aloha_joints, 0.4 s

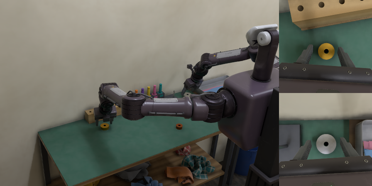R joints 100 20 -126 67 -45 3 136, 698 -147 36, 42 5 -91, 13 -99 0, 75. L joints 91 67 -106 75 -51 5 88, 604 460 35, 41 -9 -91, -22 -98 0, 64. Torso joints 666. Base. Camera -765 1017 1038, 76 -43 -49, -47 -88 4
[1.591, 1.171, -1.848, 1.313, -0.883, 0.095, 1.542, 0.58, 1.751, 0.347, -2.196, 1.173, -0.781, 0.056, 2.369, 0.68, 0.666, 0.000, 0.000, 0.000]

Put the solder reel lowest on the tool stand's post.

[1.587, 1.168, -1.848, 1.313, -0.880, 0.093, 1.543, 0.58, 1.746, 0.346, -2.196, 1.167, -0.778, 0.056, 2.366, 0.68, 0.666, 0.000, 0.000, 0.000]
